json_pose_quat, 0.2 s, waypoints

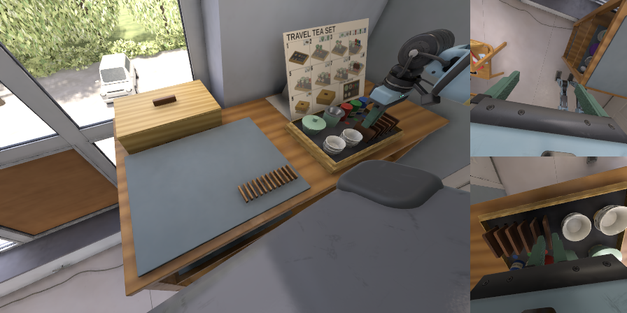R 351 -624 88, -1 -1 -100, 4 100 -1, 15. L 445 380 293, 0 0 -100, 0 -100 0, 110. Base. Head -30 51. Camera 195 -38 440, 55 -32 -78, -50 -87 0
{"right": {"position": [0.351, -0.624, 0.088], "rotation": [0.004, -0.019, -1.000, 0.003], "gripper": 0.015}, "left": {"position": [0.445, 0.380, 0.293], "rotation": [0.000, 1.000, 0.000, 0.000], "gripper": 0.110}, "base": [0.000, 0.000, 0.000], "head": [-0.523, 0.887]}

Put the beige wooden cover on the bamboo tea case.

{"right": {"position": [0.356, -0.623, 0.102], "rotation": [0.005, 0.054, -0.999, 0.003]}}
